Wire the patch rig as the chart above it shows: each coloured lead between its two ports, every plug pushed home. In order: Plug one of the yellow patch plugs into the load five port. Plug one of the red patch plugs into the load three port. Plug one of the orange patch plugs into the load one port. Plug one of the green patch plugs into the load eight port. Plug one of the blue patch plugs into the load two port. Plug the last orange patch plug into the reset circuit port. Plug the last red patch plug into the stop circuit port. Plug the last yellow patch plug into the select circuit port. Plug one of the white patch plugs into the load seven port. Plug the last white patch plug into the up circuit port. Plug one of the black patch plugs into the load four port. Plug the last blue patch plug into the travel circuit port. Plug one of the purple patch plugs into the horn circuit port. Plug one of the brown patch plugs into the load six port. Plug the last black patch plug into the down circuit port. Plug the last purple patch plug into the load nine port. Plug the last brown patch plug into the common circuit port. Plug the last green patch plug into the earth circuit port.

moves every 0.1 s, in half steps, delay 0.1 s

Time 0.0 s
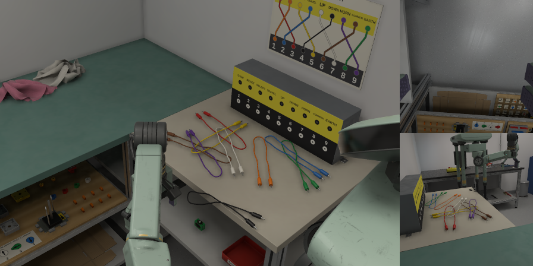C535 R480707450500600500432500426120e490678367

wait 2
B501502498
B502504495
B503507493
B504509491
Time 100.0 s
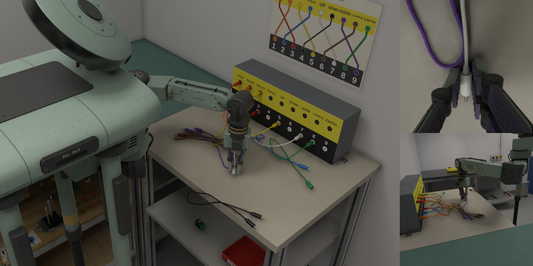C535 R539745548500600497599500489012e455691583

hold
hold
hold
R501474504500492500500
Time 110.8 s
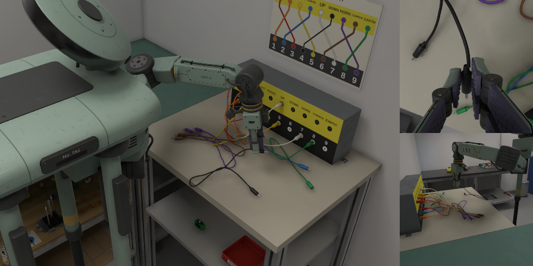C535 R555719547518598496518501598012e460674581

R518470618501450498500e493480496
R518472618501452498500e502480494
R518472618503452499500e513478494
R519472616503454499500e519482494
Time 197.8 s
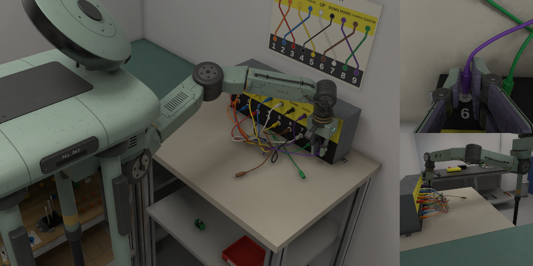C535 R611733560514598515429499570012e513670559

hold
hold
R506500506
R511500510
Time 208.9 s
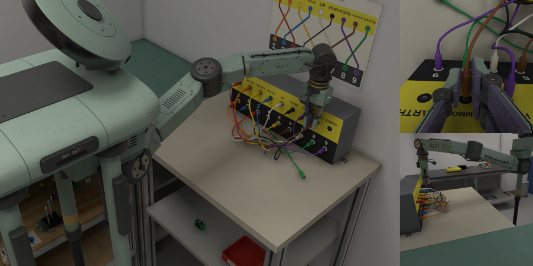C535 R603712571504600503430500571011e512666558

R513500511
R515500513
hold
hold
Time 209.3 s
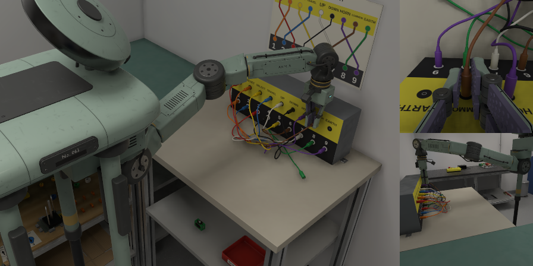C535 R605712572503600503430500572011e515667556

R504500501
R499500497
R497500497
hold
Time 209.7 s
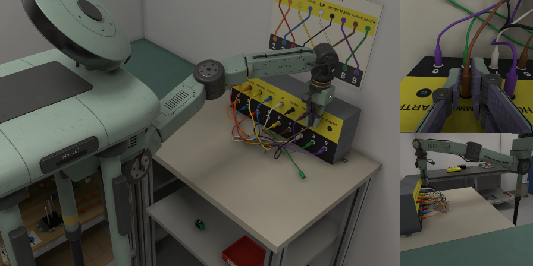C535 R604712572504600503430500572011e514667557

hold
R499500497499500502514
R499500497499500502510
hold
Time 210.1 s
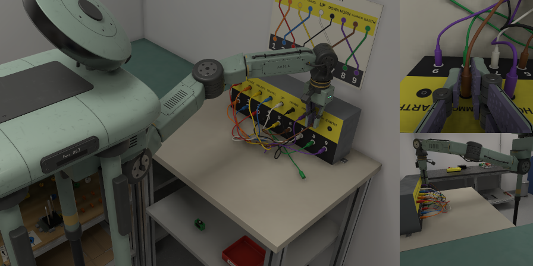C535 R604712572504600504430500572011e514667558

hold
R499496497
R489476482500504500500
R479458461501514498500e472466508
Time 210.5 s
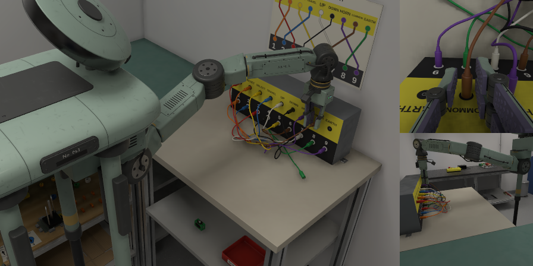C535 R604712571504600503430500572021e514667557

R475464443501546498500e464468513
R478486434501580496500e463486522
R483508436501600496500e468506525
R487518445499604496500e475516523
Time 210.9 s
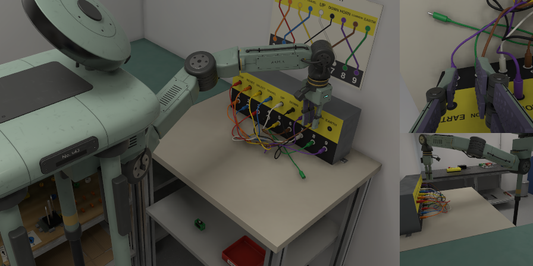C535 R600706561507600503456500590021e507662560

R489522450499602496500e482524522
R490524454497600495500e487530521
R490532461497604495500e491538520
R491540470497604495500e498546518
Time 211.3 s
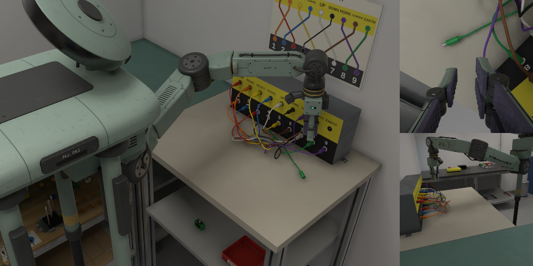C535 R597711549511599496537500593021e502668566

R495550477495600496500e506550513
R497558484495602496500e510552509
R499562491494594498500e516552503
R497558495496578499500e515546501
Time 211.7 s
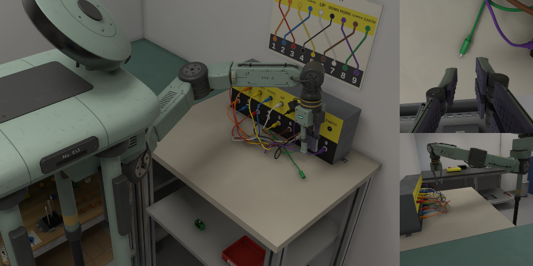C535 R596722544507599486590500544021e504678568

R499538497498548499500
hold
hold
hold
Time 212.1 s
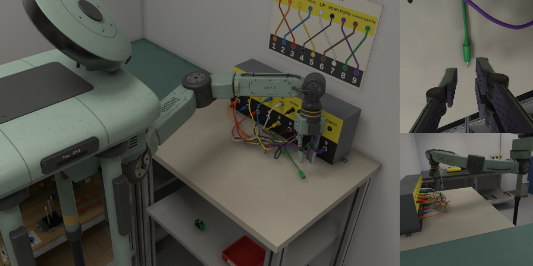C535 R595728544503599483599500517021e506682568

R498528506510484501503
R498554512520470504500
R499566510520472504500e500504500
R498560506513480504500
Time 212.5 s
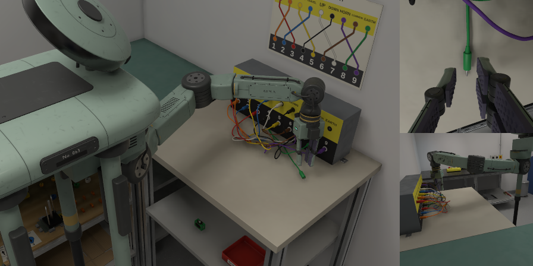C535 R595734545503600491596500527024e505683568

R499546504
R499530502
R500518500
R500508500500500500476
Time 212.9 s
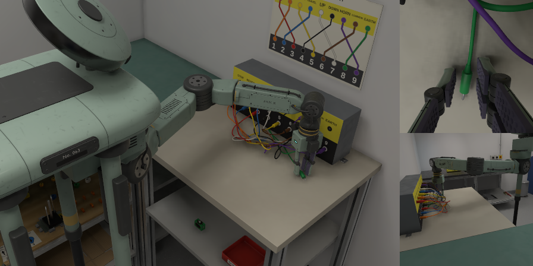C535 R595744546501600496594500535024e506686568

hold
R500504500
hold
hold
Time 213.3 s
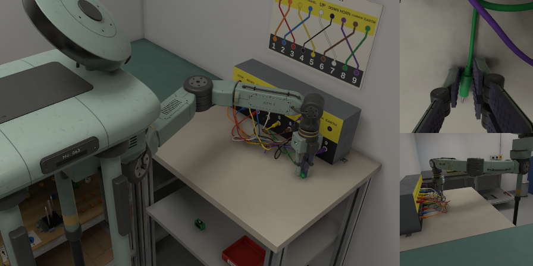C535 R595745546501600497593500535013e506686568

hold
hold
hold
R501470498500486500500
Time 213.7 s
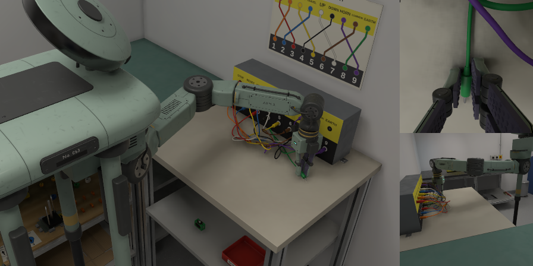C535 R595745546502600497594500535011e506686568

R501440496500470500500
R503422492500442500500e501454492
R503428491500416500500e504450489
R508436488498402499500e504452487
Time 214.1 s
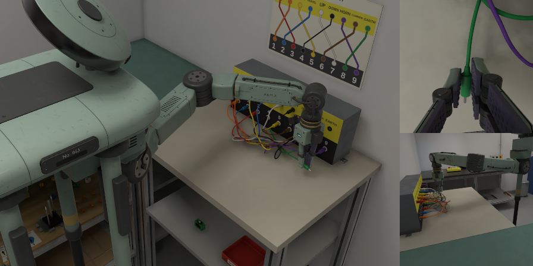C535 R595733545503600497578500562011e506681567

R512442489498400499500e508458484
R514444496498400499500e508460482
R513444506500398500500e509460480
R515448520500398500500e509462480
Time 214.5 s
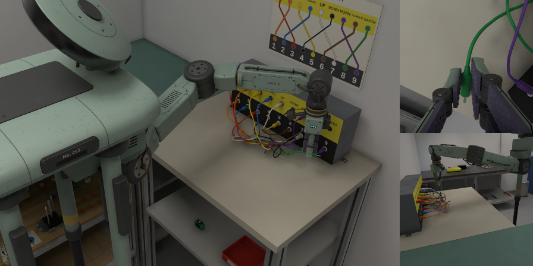C535 R598721544504600499518500598011e507671564

R518452529501398498500e511466478
R527460545501400498500e521476473
R536470556501404498500e534484467
R541492554500440500500
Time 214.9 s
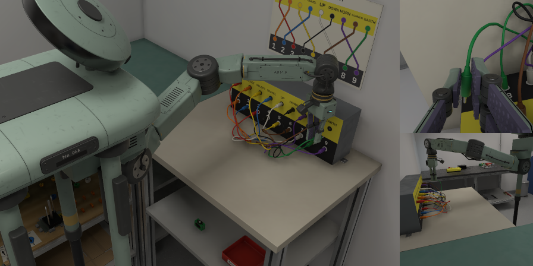C535 R602711551504600502447501585011e510664559

R540508545503476499500
R525512525
R510506509503500499500
hold
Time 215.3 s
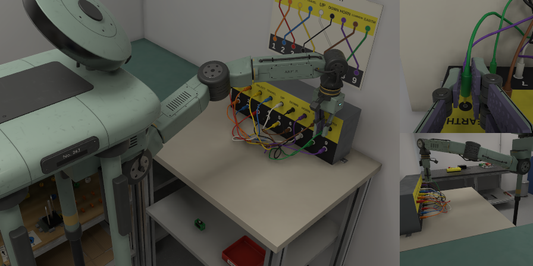C535 R609712559504600503432500573011e517666553

hold
R505504504499496502500
R509506505499492502500
R510506508499492502500
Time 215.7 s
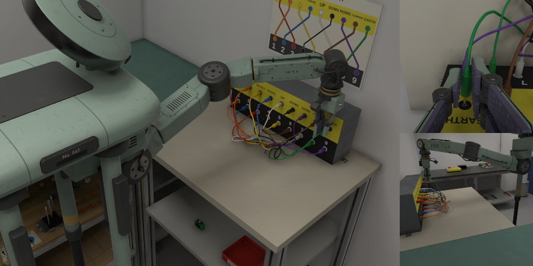C535 R610712559503600504430500571011e519667552

R508506507
R506502506
R504500506
R506500506501500498500
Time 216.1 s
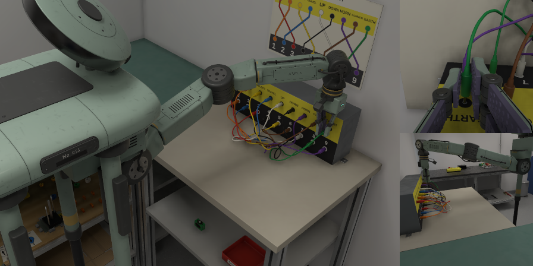C535 R611713560503600503428500570011e521668551

R506502506
hold
hold
hold
